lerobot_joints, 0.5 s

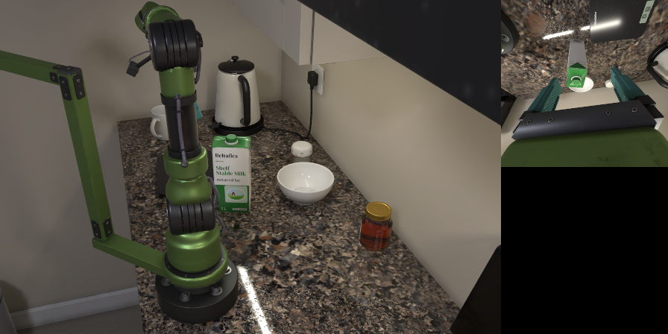R joints -40 -3 5 105 -46 94 66, 270 180 284, 22 -22 -95, 71 70 0, 94. Camera -599 -469 763, 74 42 -52, 49 -87 -1
{"j1.pos": -40.3, "j2.pos": -3.5, "j3.pos": 5.1, "j4.pos": 105.3, "j5.pos": -46.4, "j6.pos": 94.3, "j7.pos": 66.1, "grip.pos": 100}

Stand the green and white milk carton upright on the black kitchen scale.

{"j1.pos": -37.0, "j2.pos": 0.2, "j3.pos": 3.5, "j4.pos": 111.0, "j5.pos": -52.9, "j6.pos": 92.9, "j7.pos": 85.7, "grip.pos": 100}
